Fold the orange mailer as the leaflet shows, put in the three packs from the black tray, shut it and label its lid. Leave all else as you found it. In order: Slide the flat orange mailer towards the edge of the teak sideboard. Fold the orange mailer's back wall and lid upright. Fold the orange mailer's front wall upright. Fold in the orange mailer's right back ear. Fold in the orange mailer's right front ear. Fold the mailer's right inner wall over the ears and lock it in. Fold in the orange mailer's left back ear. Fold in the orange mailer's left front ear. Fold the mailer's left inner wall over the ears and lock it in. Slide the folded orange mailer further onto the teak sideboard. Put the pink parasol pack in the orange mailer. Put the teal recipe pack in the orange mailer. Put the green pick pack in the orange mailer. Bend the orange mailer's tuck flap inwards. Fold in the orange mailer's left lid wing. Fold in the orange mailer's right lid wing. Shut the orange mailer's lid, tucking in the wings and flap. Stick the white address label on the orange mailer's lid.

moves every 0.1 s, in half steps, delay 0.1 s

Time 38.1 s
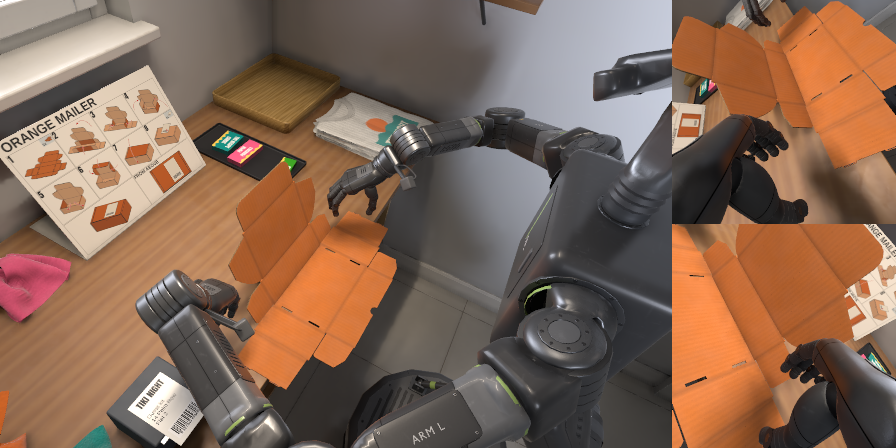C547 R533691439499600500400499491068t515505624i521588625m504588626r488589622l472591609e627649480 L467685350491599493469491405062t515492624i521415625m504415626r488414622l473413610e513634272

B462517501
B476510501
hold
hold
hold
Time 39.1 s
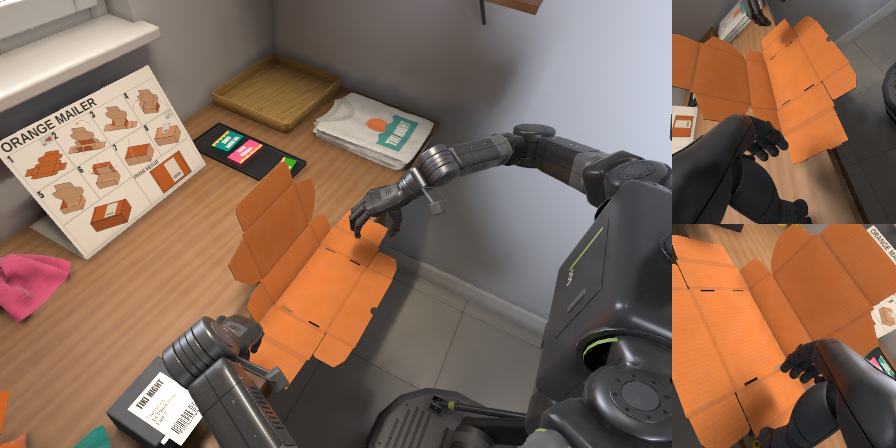C547 R544690424499600500400499491068t515505624i521588625m504588626r488589622l472591609e637649466 L479684335490599494469491405062t515492624i521415625m504415626r488414622l473413610e524634259

hold
hold
R488498492502480502500t500503500i500497500m500498499r500498500l500498501 L538506510510482500500t500501500i500499500m500499500r500499500l500498499
R476498482504462502500t500505500m500499499r500497500 L576514519520462500500
R468498478504452502500t501514500i500493500m500497500l500498500 L600520523526452500500
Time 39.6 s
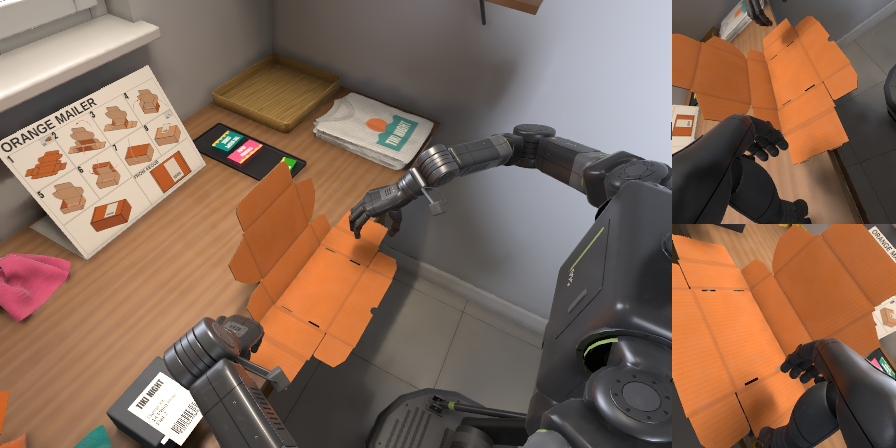C547 R544691424499600500401499490068t515505624i521588625m504588626r488589622l472591609e636649466 L479685336490599494470492405062t515492624i521415625m504415626r488414622l473413610e525634257

R468498478504450502500t500501500i500499500m500499500l500499500 L600520527526452500500t500501500i500499500
R468500480502452504500t500497500i500501500 L596520527526454498500l499497499
R468500482502454504500l500501500 L590518527524456498500
R470500484504456502500l500501500 L588518527524458498500
R472500484504458502500 L586516527522460500500l499497499e532536478
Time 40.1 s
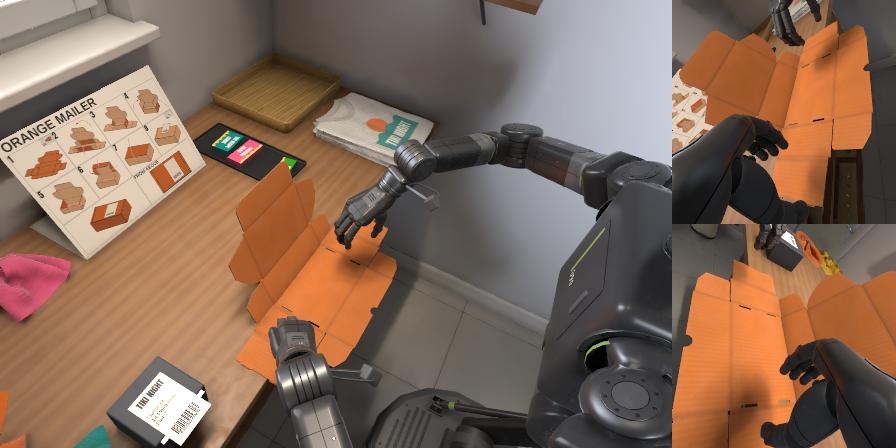C547 R536691419497600503413498451060t515510624i521585625m504586625r488587622l473585610e626648464 L502690342490599511509512401064t515493624i521414625m504414625r488413622l474415610e536635240

R474500484504458502500l499502499 L582518525522462500500e536562488
R476502484504458502500 L580520527522460500500e540582498
R476506484504458502500 L576524531524460500500l499497499
R474514488502462504500l500501500 L569534543526462508500
R474526490502468502500l500501500 L563548557528468516500
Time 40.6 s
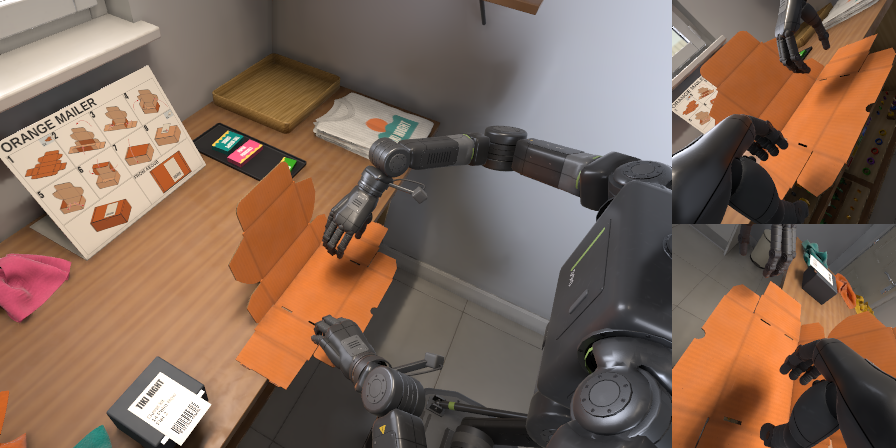C547 R527692415494600504440500420062t515509624i521585625m504586625r488586622l473584611e615648459 L525696351483595527545532416064t515493624i521413625m504414625r488413622l474416611e545651238

R478542498502480502500 L557556565528470522500
R484556502l500502499 L549558567526472524500
R488564506l500502499 L541558568524476524500
R490562506 L531552568522480522500
R494544506l500501500 L507536560514486514500
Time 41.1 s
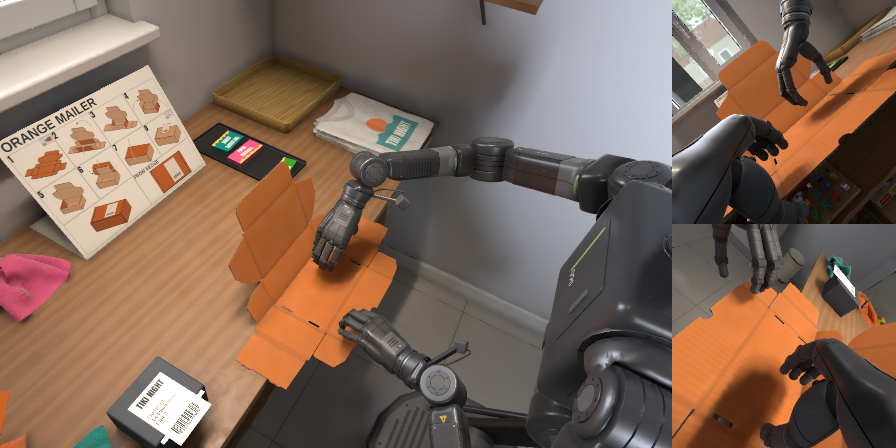C547 R522703414492600504453500412062t515509624i521585625m504586625r488586622l474584611e609653453 L537709367460582541556557440064t515493624i521413625m504414625r488413622l474417611e571685253

R498526502l500501500 L481520550
R498514500 L464506538l499497499
R498514500l499502499 L466502528
R500516500 L478498516
R502520500i500502500
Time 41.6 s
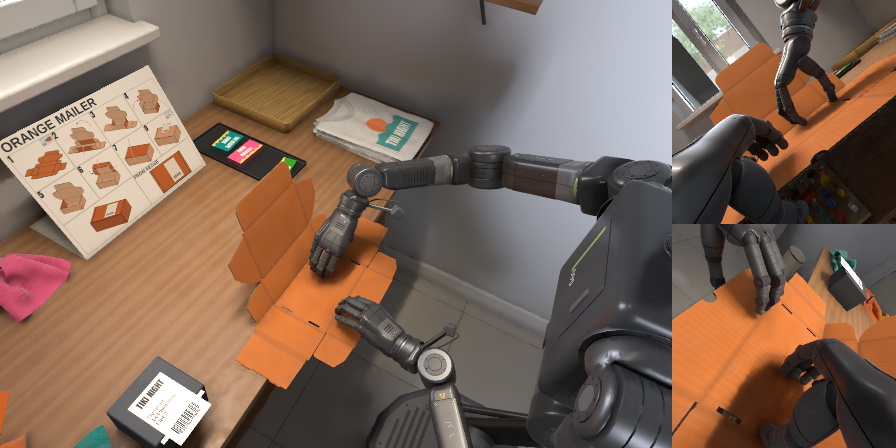C547 R521710414491600504453499412061t515508624i521584625m504586625r488586622l474584611e608656451 L534714379453577544556564448064t515493624i521413625m504414625r488413622l474417611e578693266

R502522502i500503501l500501500
Rl499506498
Rt500500501i500504501
R502522502
Ri500505500l500501500
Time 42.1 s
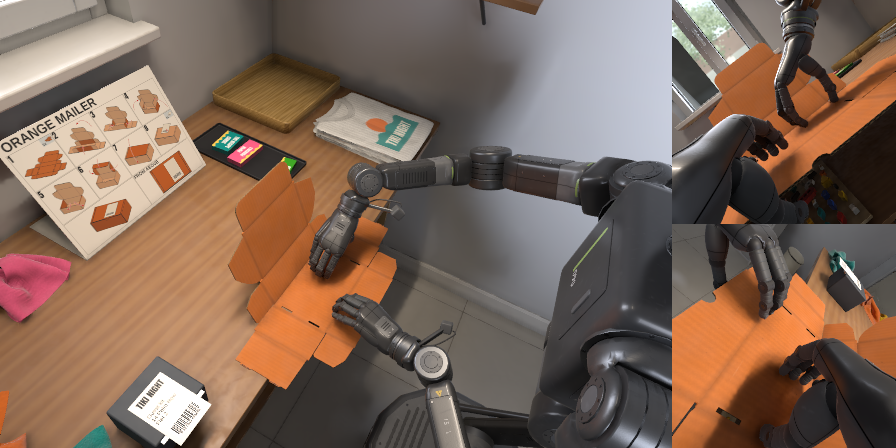C547 R521710414491600503453499412062t515508624i521583625m504586625r488586622l473585610e608656451 L533714380453577544556564448064t515493624i521413625m504414625r488413622l474417611e577693267

hold
Ri500506500 L496502502
Rl499502499 L494502502
Ri499507500
hold
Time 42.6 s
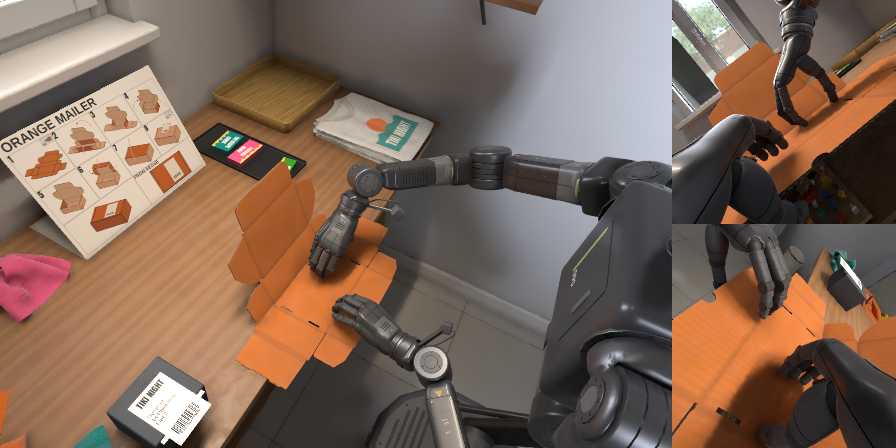C547 R521710414491600504453499412061t515508625i521583625m504586625r488586622l473585610e608656451 L532714380453577544556564448064t515493624i521413625m504414625r488413622l474417611e577693267

Rl500501500
Ri500508500l500501500
hold
Rl500502499
R502526502t500499500i500509500
L496496500
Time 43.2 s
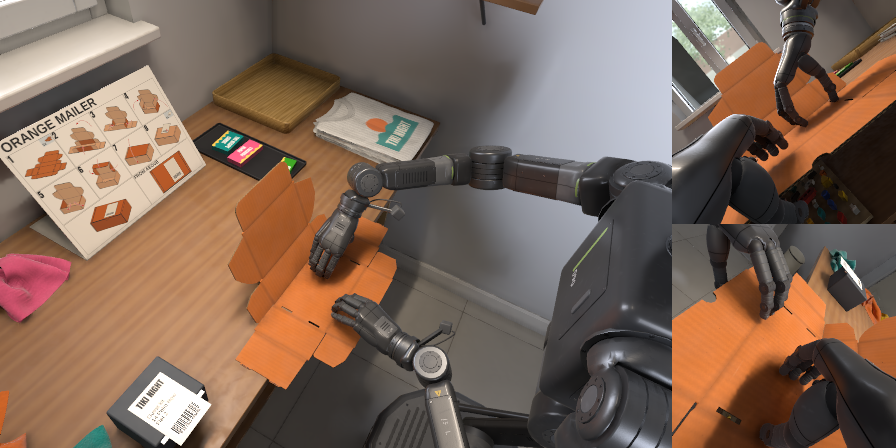C547 R521710414491600504453499412061t515508625i521584625m504586625r488586622l473585611e608656451 L532714380453577544556564448064t515493624i521413625m504414625r488413622l474417611e577693267

Rl500501500 L498486500496500496500
Ri500510500l500501500 L496474502494500494500
Rt500499499l499505498 L494468504494500492500
L492468504492500492500
Ri500509499l499501499 L488464506492500492500
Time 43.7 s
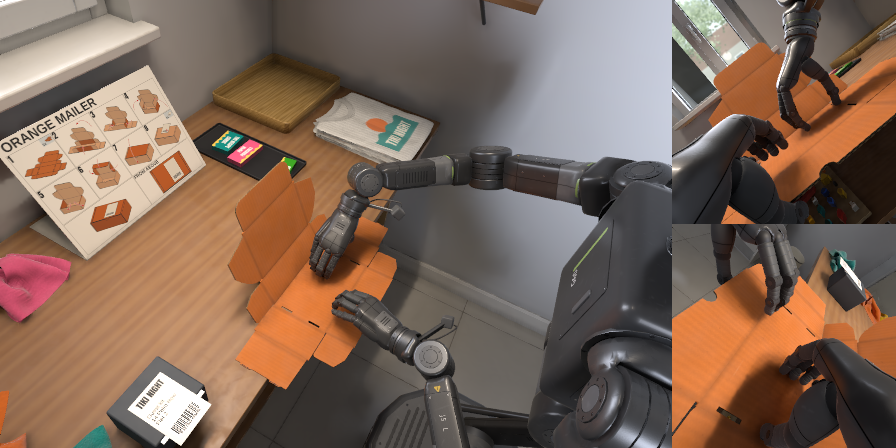C547 R521710414491600504453499412062t515509624i521585626m504586625r488586622l474584611e608656451 L532710380455579541558561446065t515494624i521413625m504414625r488413622l474417611e574692268

R500526500t500498500 L486460506494500492500
Rl500501500 L486458506494500492500t500497501
R502526500i500504500l499506498 L484460510492500492500t500495501e458490523
Rt499499501 L478464514492500492500e454490529
Ri500503500e500502500 L472468516492500492500t500493500
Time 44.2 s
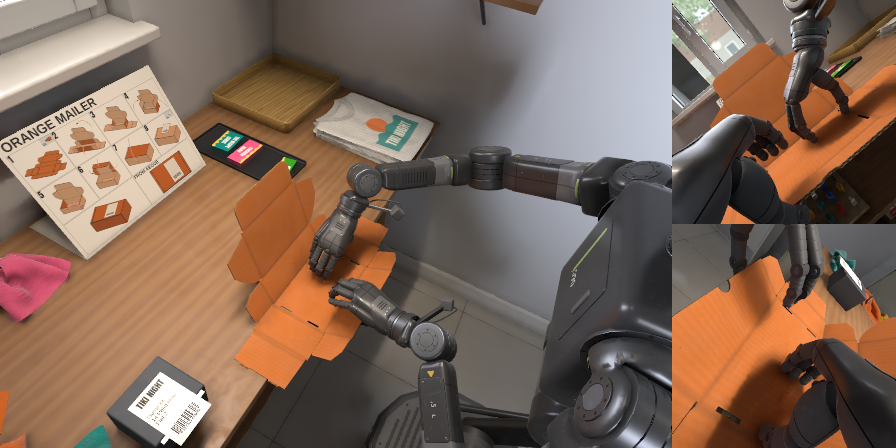C547 R521710414491600504453499412065t515508623i521589625m504586625r488586622l474584611e608656451 L530701381461585536562553442068t515497624i521413625m504414625r488413622l474417611e566691272

Rl500501500 L466470518494500492500t500493500
Ri501502500 L462474520494500492500t500493500
Rt499500501 L460482522492500492500t500492500
Ri501501501l499502499 L458488525492500492500
Rl499502499 L458496525494500492500t500491500
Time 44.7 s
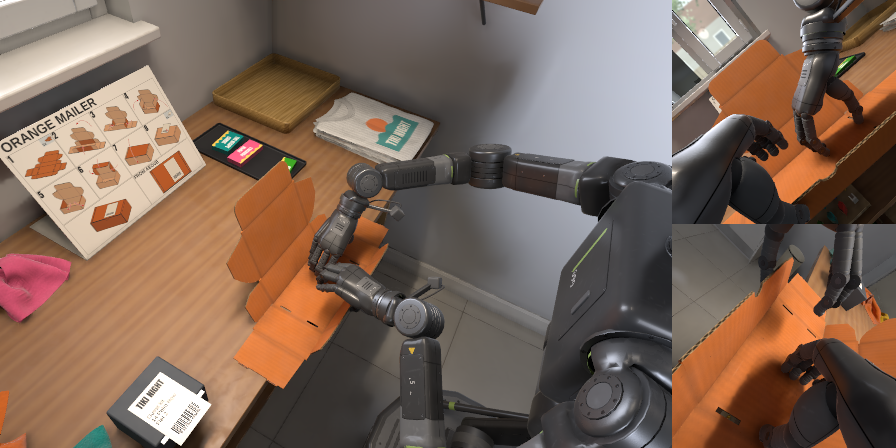C547 R520710414491600504453500412065t515507624i520588625m504586625r488586622l473585610e608655451 L523695385466589531565546439068t515496624i521413625m504414625r488413622l474417611e556688280

Rt500501500i501500500l499503499 L456502525494500492500t500490500
Ri501499500 L458508523494500492500
L460512520494500494500
L466516516494500494500t501490500
L472516514
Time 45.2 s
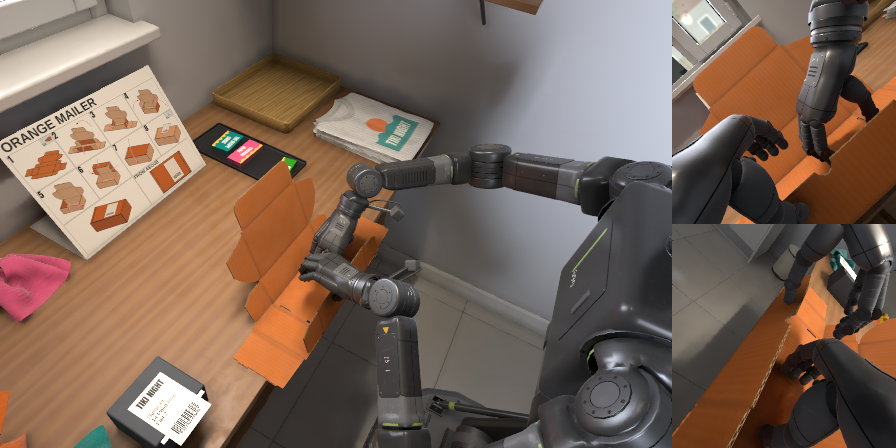C547 R520710414491599504453500412065t515507625i520588625m504586625r488586622l473585610e607655451 L515695390472592527567539437066t515495624i521413625m504414625r488413622l474417611e550685287

L476516512496498496500
L490510506496498496500
L512502494496500496500t500491500e496496498
L530500484492500492500
L536508482486500486500t500495500
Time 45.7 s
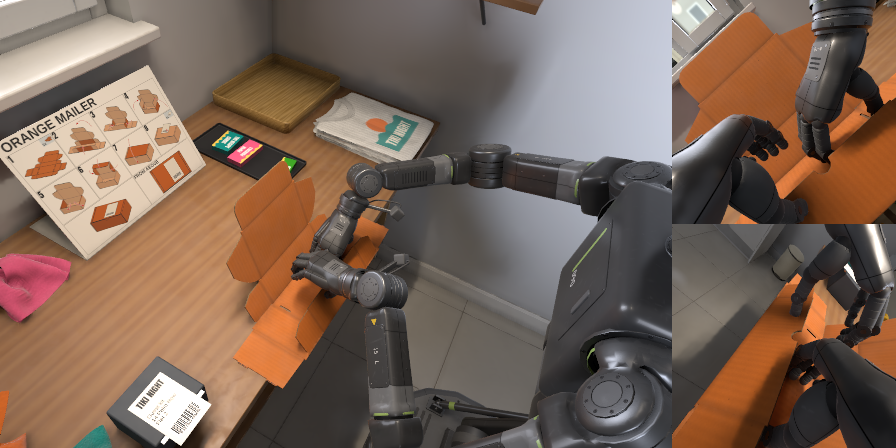C547 R520710414491600504453499412065t516507624i520588625m504586625r488586622l473585610e607655451 L512697391476594523569533435061t515490624i521413625m504414625r488413622l474417611e548683289

L532522486482500480500t500498500
L524538490480500478500t500501500
L512548494478500476500t500502500
L502554500478500476500t500503500
L496544504482500480500t500503500
